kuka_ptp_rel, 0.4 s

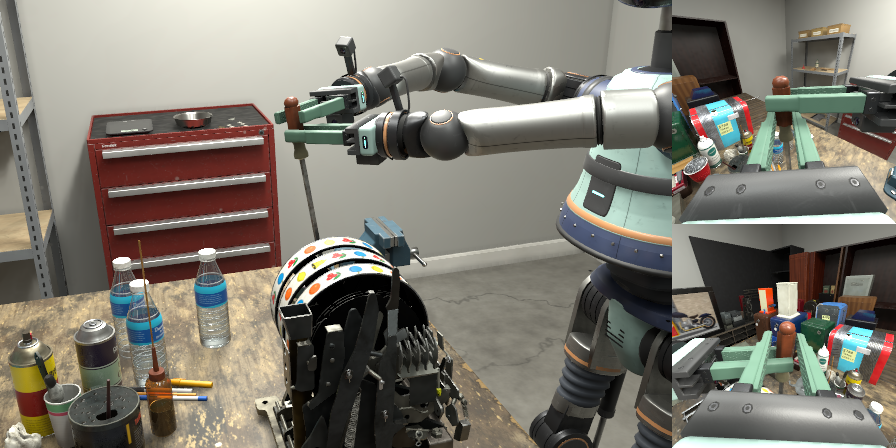R joints 104 13 -101 58 -128 5 62, 724 53 1330, 76 65 -3, 64 -76 -14, 35. L joints 112 26 -119 67 -128 -10 65, 719 52 1303, 74 -67 -7, -67 -74 5, 22. Torso joints 433. Camera 941 1044 1540, -25 -90 -35, -96 28 -2

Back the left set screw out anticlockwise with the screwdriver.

R: PTP_REL {A1 -5.61, A2 -0.91, A3 12.66, A4 4.56, A5 -17.74, A6 16.65, A7 6.01}
R: GRIP(0.0)
L: PTP_REL {A1 -13.52, A2 3.59, A3 26.88, A4 7.38, A5 -8.91, A6 23.28, A7 -10.61}
L: GRIP(0.0)
